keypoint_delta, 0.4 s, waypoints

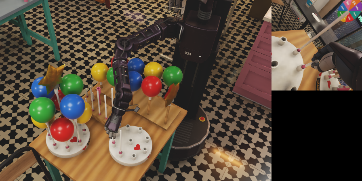R -59 1081 695, -14 99 -7, -31 -11 -94, 1, tips 13 32 104, 20 46 105, 5 46 105, -8 35 51, -18 33 46. Base. Camera 1204, 3 74 67, 100 -4 0

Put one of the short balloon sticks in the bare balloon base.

R501504501501501503498499494t500498500i500502500m500502500r500500500l500500500
